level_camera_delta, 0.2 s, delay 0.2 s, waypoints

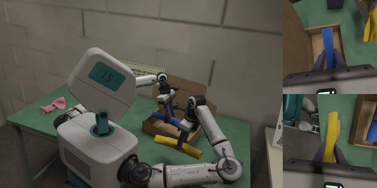R 232 742 892, -13 99 9, 57 0 82, 36. L 221 769 1154, 30 93 -22, -58 0 -82, 36. Camera 901, 2 47 88, 100 -5 0

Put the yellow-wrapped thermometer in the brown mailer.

R502499500500501500496 L504532497500505499496
